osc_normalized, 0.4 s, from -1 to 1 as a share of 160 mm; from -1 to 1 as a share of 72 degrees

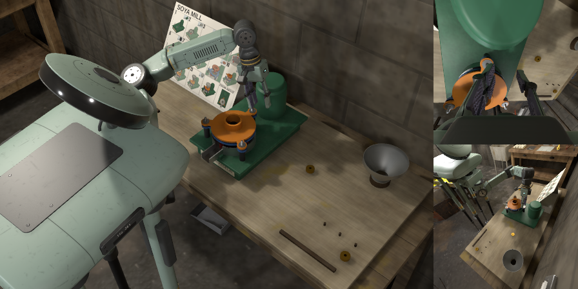R 707 -36 216, -2 -25 -97, 14 -96 25, 43. Base. Camera -312 -705 1285, 53 45 -72, 61 -79 -5

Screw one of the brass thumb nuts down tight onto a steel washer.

[-0.021, -0.456, -0.199, 0.070, 0.078, 0.416, 0.27, 0.000, 0.000, 0.000]
